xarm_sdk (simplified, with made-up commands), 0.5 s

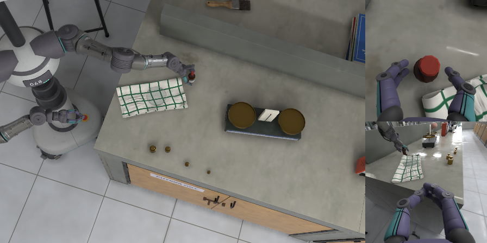R 300 88 965, 36 88 -31, 93 -37 0, 0, tips 0 -2 96, 8 1 97, -8 2 96. L 321 604 890, 35 51 -79, 82 -58 0, 54, tips 0 35 96, 8 -31 97, -8 -31 97. Camera 897 75 2622, -22 22 -95, 47 88 9
right.set_servo_cartesian([299.9, 88.2, 965.0, 179.1, -72.0, 69.0])
right.set_gripper_position(0)
right.move_thumb(0.0, -1.8, 95.7)
right.move_index(7.6, 1.4, 96.7)
right.move_middle(-7.6, 2.4, 96.5)
left.set_servo_cartesian([320.6, 604.4, 889.8, -179.7, -38.1, 54.4])
left.set_gripper_position(555)
left.move_thumb(0.0, 34.6, 96.2)
left.move_index(7.6, -31.2, 96.7)
left.move_middle(-7.6, -30.9, 96.7)

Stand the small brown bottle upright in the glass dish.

right.move_thumb(0.0, 2.1, 93.9)
right.move_index(7.6, -2.2, 95.1)
right.move_middle(-7.6, -0.3, 95.5)
left.set_servo_cartesian([320.6, 604.4, 889.9, -179.6, -38.1, 54.4])
left.set_gripper_position(408)
left.move_thumb(0.0, 28.2, 96.2)
left.move_index(7.6, -22.1, 96.7)
left.move_middle(-7.6, -21.8, 96.7)
